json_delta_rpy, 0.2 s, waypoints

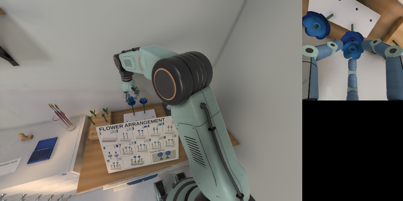R 538 182 1039, 0 1 -100, 15 99 1, 40, tips 0 -28 146, 24 14 146, -24 13 146. Base. Camera 51 187 1509, 66 -20 -72, -28 -96 0

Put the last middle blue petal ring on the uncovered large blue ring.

{"arm": {"position": {"x": 0.8, "y": -0.3, "z": -17.2}, "rotation": {"roll": 0.0, "pitch": -0.2, "yaw": 0.0}, "grip": 0.17, "thumb": {"thumb_x": 0.0, "thumb_y": 1.7, "thumb_z": -0.5}, "index": {"index_x": -2.6, "index_y": -0.4, "index_z": -0.5}, "middle": {"middle_x": 2.0, "middle_y": -0.4, "middle_z": -1.0}}, "base": {"forward": 0.1, "left": -0.2, "turn_left": 0.0}}
